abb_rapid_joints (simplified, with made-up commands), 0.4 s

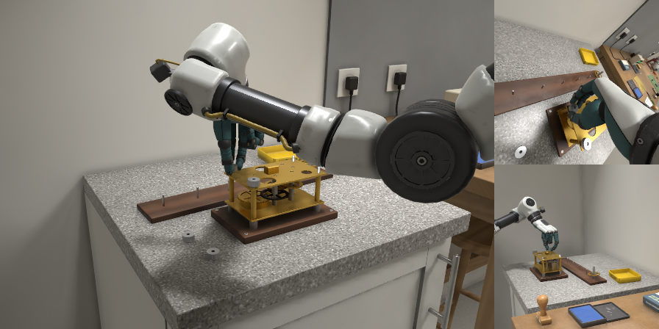R joints 39 0 65 -36 -94 73, 572 -327 975, 0 1 -100, 21 -98 -1, 13, tips 15 33 124, 24 62 125, 6 60 125, -10 40 60, -21 39 54. Torso joints 440. Base. Camera 198 306 1227, 45 -83 -32, -88 -48 0
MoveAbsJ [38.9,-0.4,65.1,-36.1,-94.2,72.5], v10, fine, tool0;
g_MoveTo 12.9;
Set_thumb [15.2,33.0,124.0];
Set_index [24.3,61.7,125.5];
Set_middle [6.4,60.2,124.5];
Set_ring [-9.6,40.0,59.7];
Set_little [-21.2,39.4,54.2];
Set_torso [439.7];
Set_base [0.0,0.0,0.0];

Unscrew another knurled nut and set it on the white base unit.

MoveAbsJ [27.8,9.1,87.4,-4.4,-80.5,20.4], v400, fine, tool0;
g_MoveTo 0.1;
Set_thumb [15.2,42.7,121.0];
Set_index [23.1,55.7,123.1];
Set_middle [6.4,56.6,123.5];
Set_ring [-9.6,41.0,57.3];
Set_little [-21.1,40.5,52.2];
Set_base [0.0,-0.1,0.0];
